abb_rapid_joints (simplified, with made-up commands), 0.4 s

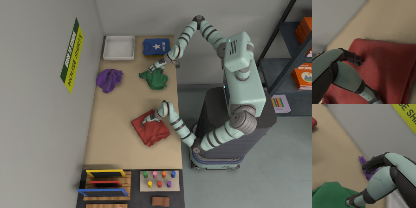R joints 67 83 -56 129 61 -64 83, 527 -216 942, 25 7 -97, 94 24 26, 64, tips 13 1 105, 18 77 106, 3 78 105. L joints 47 17 -27 101 45 -121 90, 563 97 819, 0 0 -100, -98 -17 0, 81, tips 13 14 100, 18 -89 104, 4 -90 105. Torso joints 187. Base. Camera 514 744 2129, 1 -52 -86, -100 0 -1
T_ROB_R: MoveAbsJ [67.4,82.7,-56.5,129.0,60.6,-64.3,82.6], v10, fine, tool0;
T_ROB_R: g_MoveTo 63.7;
T_ROB_R: Set_thumb [12.6,1.2,104.8];
T_ROB_R: Set_index [18.0,77.5,105.6];
T_ROB_R: Set_middle [3.2,77.6,105.4];
T_ROB_L: MoveAbsJ [46.8,16.7,-27.0,101.2,45.4,-120.8,90.0], v10, fine, tool0;
T_ROB_L: g_MoveTo 80.6;
T_ROB_L: Set_thumb [12.6,13.7,100.0];
T_ROB_L: Set_index [17.7,-89.0,103.9];
T_ROB_L: Set_middle [4.3,-89.9,105.0];
Set_torso [186.8];
Set_base [0.0,0.0,0.0];

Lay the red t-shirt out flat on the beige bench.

T_ROB_R: MoveAbsJ [67.5,82.6,-56.5,128.9,60.7,-64.3,82.6], v10, fine, tool0;
T_ROB_R: g_MoveTo 63.8;
T_ROB_R: Set_thumb [12.7,1.8,104.8];
T_ROB_R: Set_index [17.9,77.0,105.5];
T_ROB_R: Set_middle [3.3,77.1,105.4];
T_ROB_L: MoveAbsJ [45.8,11.9,-25.4,100.2,42.0,-128.0,98.2], v50, fine, tool0;
T_ROB_L: Set_thumb [12.9,13.6,100.4];
T_ROB_L: Set_index [17.7,-89.6,104.2];
T_ROB_L: Set_middle [2.3,-86.9,106.0];
Set_base [-0.2,0.0,0.0];
